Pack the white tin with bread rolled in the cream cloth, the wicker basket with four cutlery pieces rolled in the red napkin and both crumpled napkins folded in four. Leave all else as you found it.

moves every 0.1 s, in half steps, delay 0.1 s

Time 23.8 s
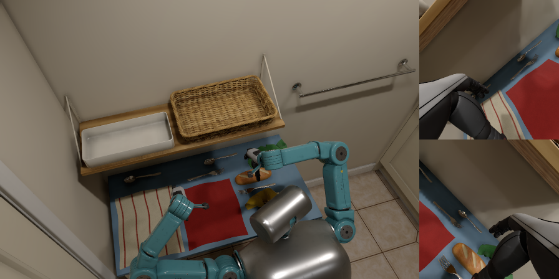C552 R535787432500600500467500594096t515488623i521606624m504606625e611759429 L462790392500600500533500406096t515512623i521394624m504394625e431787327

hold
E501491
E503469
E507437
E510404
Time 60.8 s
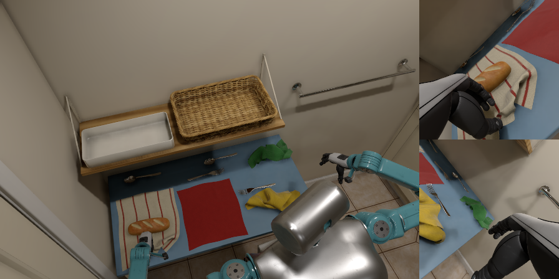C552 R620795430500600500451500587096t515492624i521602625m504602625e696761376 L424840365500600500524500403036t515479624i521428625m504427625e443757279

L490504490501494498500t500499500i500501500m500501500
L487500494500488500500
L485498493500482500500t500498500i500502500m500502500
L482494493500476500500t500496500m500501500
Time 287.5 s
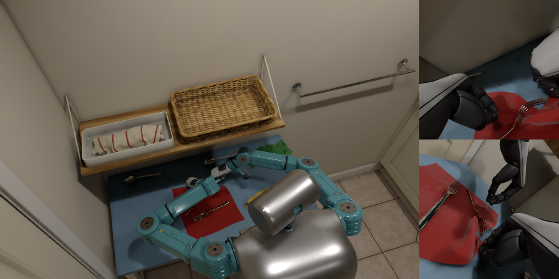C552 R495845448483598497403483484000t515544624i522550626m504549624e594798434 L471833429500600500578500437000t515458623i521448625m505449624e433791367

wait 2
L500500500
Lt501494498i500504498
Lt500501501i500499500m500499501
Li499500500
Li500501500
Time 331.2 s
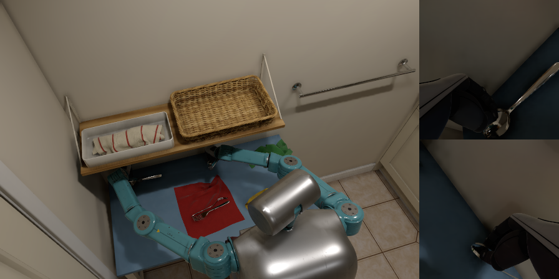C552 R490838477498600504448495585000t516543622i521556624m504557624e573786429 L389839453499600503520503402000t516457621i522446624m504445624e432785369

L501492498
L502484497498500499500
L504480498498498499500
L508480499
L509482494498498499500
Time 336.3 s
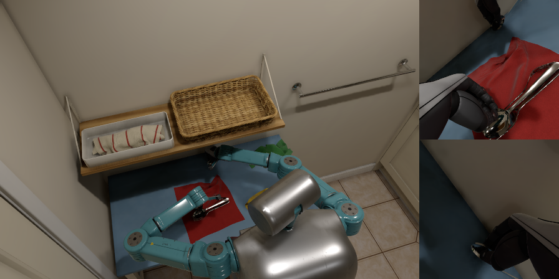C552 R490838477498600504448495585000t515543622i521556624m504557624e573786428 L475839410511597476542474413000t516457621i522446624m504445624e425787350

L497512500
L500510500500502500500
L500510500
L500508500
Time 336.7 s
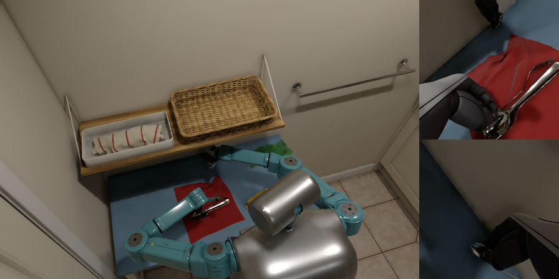C552 R490838477498600504448495585000t515543622i521556624m504557624e573786428 L475841410511597476542474413000t516457621i522446624m504445624e425788350

L500506500
L500504500
hold
hold
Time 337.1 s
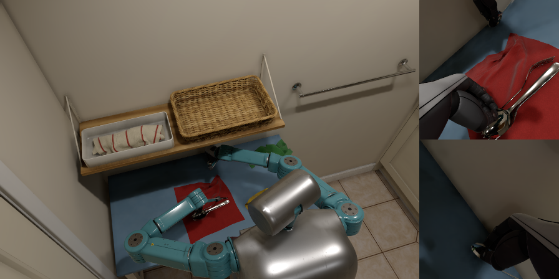C552 R490838477498600505448495585000t515543622i521556624m504557624e573786428 L475842410511597476542474413000t516457621i522446624m504445624e425788350

hold
Lt501494498i499505498m500502499
Lt500499500i500501500m500501500
L500500500502498501500t500501500i500499500m500499500
Lt500501500i500498500m500498500
Lt500502500m500498500
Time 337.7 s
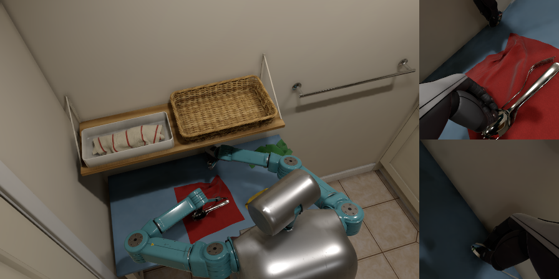C552 R490838477498600504448495585000t515543622i521556624m504557624e573786428 L475842410511597477542475413000t516459622i522444624m504444624e425788350

Li500499500
Lm500499500
Lt500502500i500499500m500498500
Lt500504501i500498500m500497500
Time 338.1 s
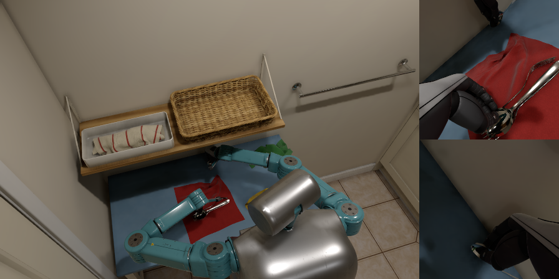C552 R490838477498600504448495585000t515543622i521556624m504557624e573786428 L475842410511597477543475413002t516460622i522443624m504442624e425788350

Lt500505502i500497501m500497501
Lt500505502
Li499498501
L500496500
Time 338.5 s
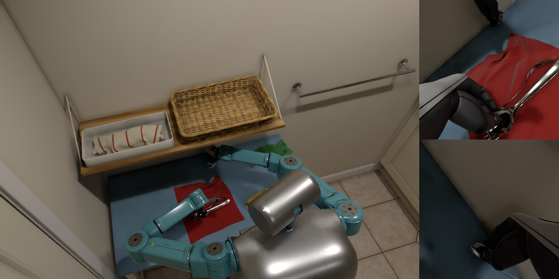C552 R490838477498600504448495585000t515543622i521556624m504557624e573786428 L475842410511597477542475413011t515466624i522440625m504439625e425788350

L500492500t500501500
L499490502498500499500t500501500
L499490502
L499488502
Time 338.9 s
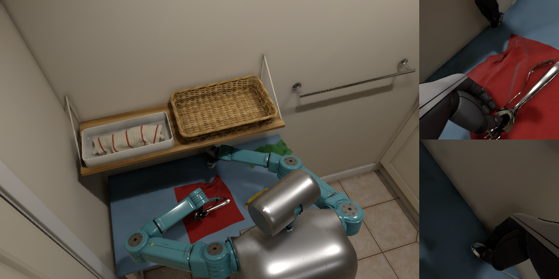C552 R490838477498600505448495585000t515543622i521556624m504557624e573786428 L475840410511597476542474413013t515467624i521439626m504439625e425787350

L500486500
L500486500
L498484499503502500500t500501500i500499500m500499500
L497482498504506501500
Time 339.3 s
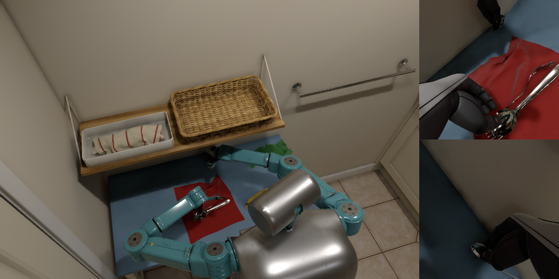C552 R490838477498600504448495585000t515543622i521556624m504557624e573786428 L475838410511597476542474413013t515467624i521439626m504439625e425786350

L491478496506512502500t500503500i500497500m500497500
L484476491509518504500
L478478489512520504500t500505500i500496500m500496500
L477480488514524505500
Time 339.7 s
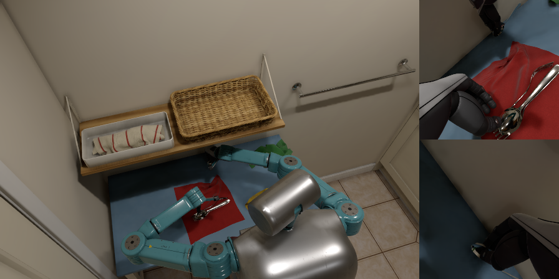C552 R490839477497600504448495585000t515543622i521556624m504557624e573786428 L472833409507598481534480408019t515470624i521436626m504436625e423783343

L475484486512524504500t500504500i500496500m500496500
L472488484510524503500i500497500
L470492480510524503500t500504500i500495500m500496500
L471492476510526500500i500497500
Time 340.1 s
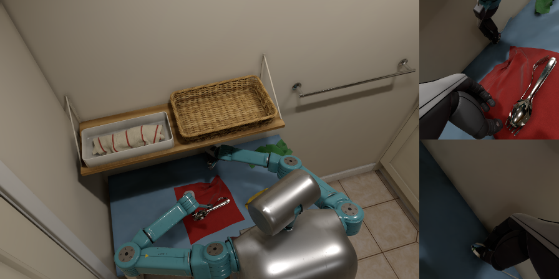C552 R490838477497600504448495585000t515543622i521556624m504557624e573786428 L466830406502599489518489402027t515474624i521432626m504432625e421777330

L472492474508526499500t500504500i500496500m500496500
L472494474507524500500
L470496473507524500500t500504500i500497500m500496500
L472498471506522499500i500498500
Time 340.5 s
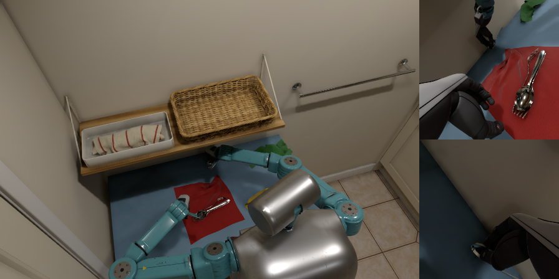C552 R490838477497600504448495585000t515543622i521556624m504557624e573786428 L460829401500600495499495400036t515478624i521428626m504428625e422770315

L473498472506522499500t500504500i500497500m500497500
L474500475506522499500i500497500
L479500482504516498500
L489500492
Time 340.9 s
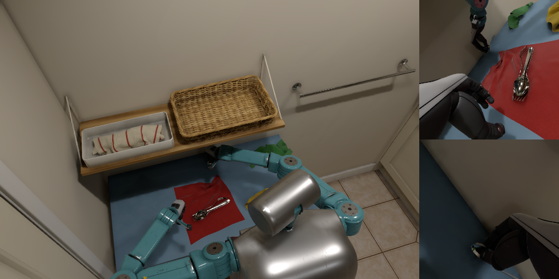C552 R490838477497600504448495585000t515543622i521556624m504557624e573786428 L455828395500600499483499401043t515482624i521424626m504424625e425764305

L497500498500502500500
hold
hold
R500492497
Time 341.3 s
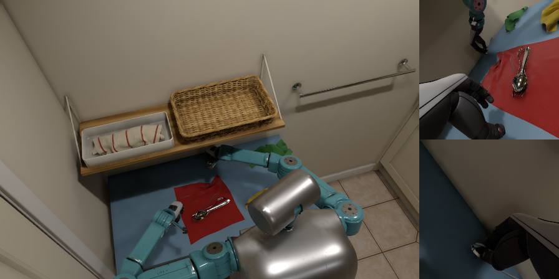C552 R490838477498600504448495585000t515543622i521556624m504557624e573786428 L454828395500600500482500402044t515483624i521423626m504424625e425763305

R501486496
R502482494
R504480491
R502478487
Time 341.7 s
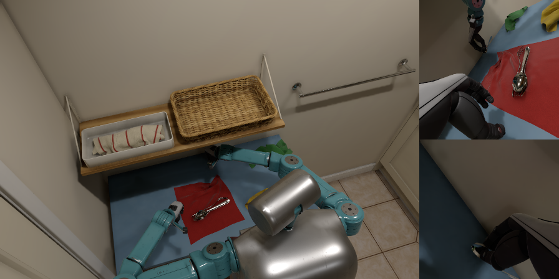C552 R490835475497600505448495585000t515543622i521556624m504557624e574785430 L454828395500600500482500402044t515483624i521423626m504424625e425763305

R503480482e512482511
R504482478496502499500e509474512
R508482476492506497500e506478509
R507484470491506496500e502486504
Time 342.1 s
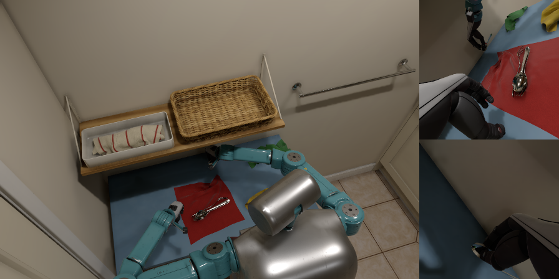C552 R491831471498600502449497586000t515543622i521556624m504557624e576781432 L454828395500600500482500402044t515483624i521423626m504424625e425763305

R507486470492506494500t502511495i499491497m501495498
R506488472492506494500
R505492474491506496500
R504496485
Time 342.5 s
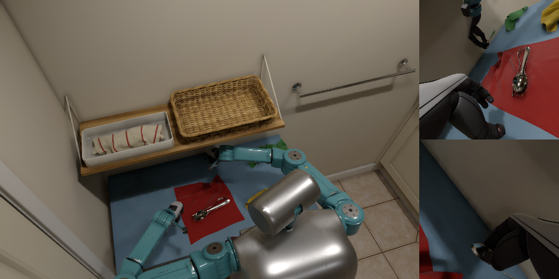C552 R493829465502600496453504588000t516542622i520556624m505557624e576779432 L454828395500600500482500402044t515483624i521423626m504424625e425763305

R502498494498502499500
hold
hold
hold
B499500505
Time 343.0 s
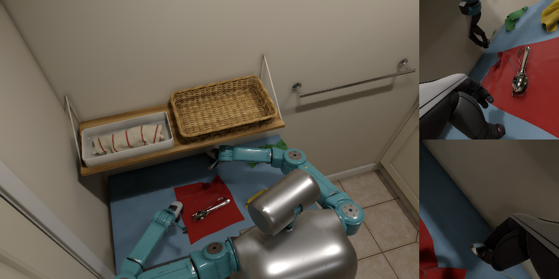C552 R493829464502600495454505589000t516542622i520556624m505557624e576779432 L454828395500600500482500402044t515483624i521423626m504424625e425763305

B497498519
B494496536
B492495546
B492496545
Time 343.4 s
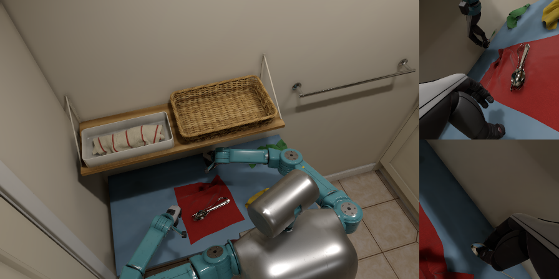C552 R485829457503600495448505585000t516542622i520556624m505557624e568779431 L450828385500600500489500401044t515483624i521423626m504424625e429763291

B494497532
B498499513
hold
hold
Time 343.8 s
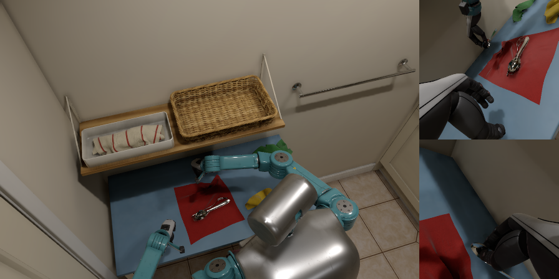C552 R476828449503600496441505581000t516542622i520556624m505557624e563779430 L448828375500600500497500400044t515483624i521423626m504424625e433763282

hold
hold
hold
R499500499t500512496m500497499
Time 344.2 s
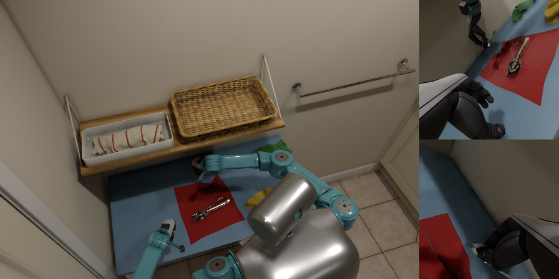C552 R476828450503600496441505581000t516542622i520556624m505557624e563779430 L448828375500600500497500400044t515483624i521423626m504424625e433763282

R499498487499502499500
R496496476496506496500
R493496467493508496500
R493498467493508496500i500490496m500495498
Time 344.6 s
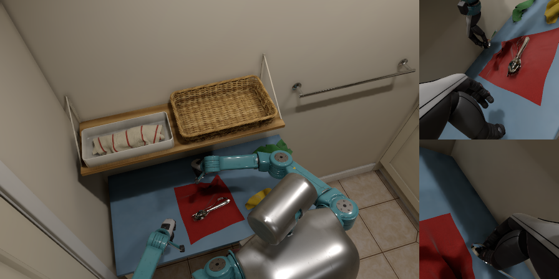C552 R476828446504600494444508582000t515543623i520556624m505557625e561779429 L448828375500600500497500400044t515483624i521423626m504424625e433763282

R495498466493508496500
R495498463493508496500e483488489
R495498460493508496500e482480487
R496498459494508494500e483484486
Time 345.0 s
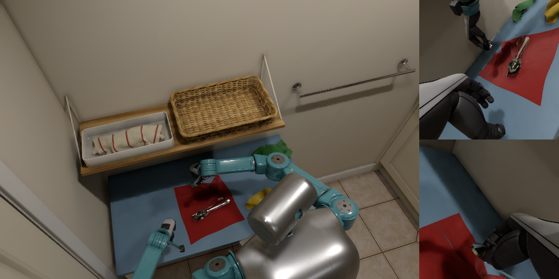C552 R474828438507599488449514585000t515543623i520556624m505557625e557777426 L448828375500600500497500400044t515483624i521423626m504424625e433763282

R496498456492508494500e482492484
R498502455492508494500
R500502452490508496500
R502502448489510494500
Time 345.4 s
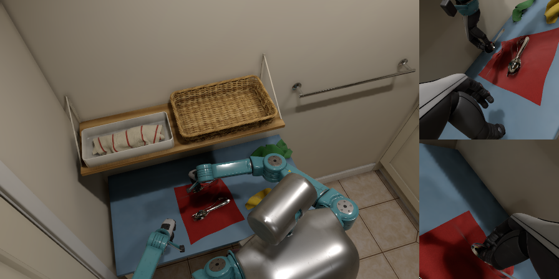C552 R474828429510598482455520587000t515542623i520556624m505557625e554776423 L448828375500600500497500400044t515483624i521423626m504424625e433764282

R503502443489510494500t501513495
R503504443489510494500
R505508448489508494500e490496487
R505510453489506494500e490488490
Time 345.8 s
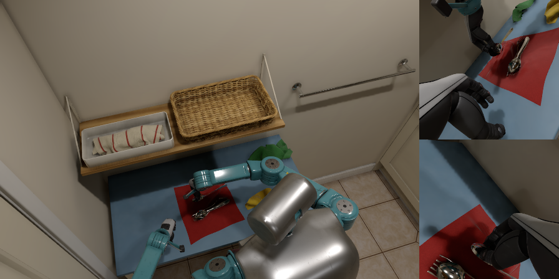C552 R475828417512596473462529588000t515543623i520556624m505557625e551777420 L448828375500600500497500400044t515483624i521423626m504424625e433763282

R503508463492506497500e493492493
R502508473
R502508484
R500510492
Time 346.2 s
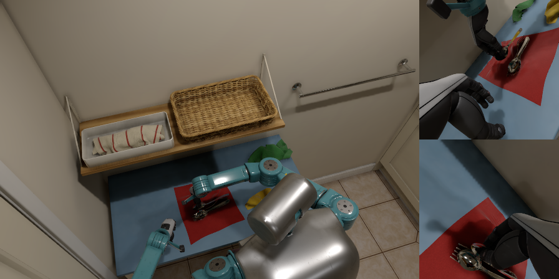C552 R475830410512594468465534587000t515543623i520556624m505557625e550776419 L448828375500600500497500400044t515483624i521423626m504424625e433763282

R499510496
R499510496
R500510497
R500510497
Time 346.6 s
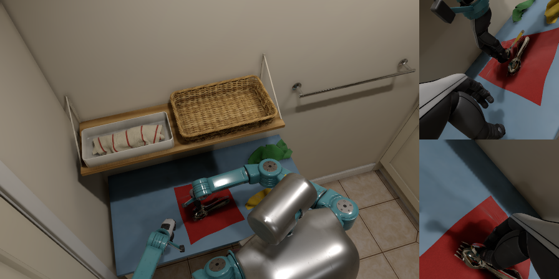C552 R475833408512594468465534587000t515543623i520556624m505557625e550777418 L448828375500600500497500400044t515483624i521423626m504424625e433763282

R500510497
R500508500
R500504500
hold
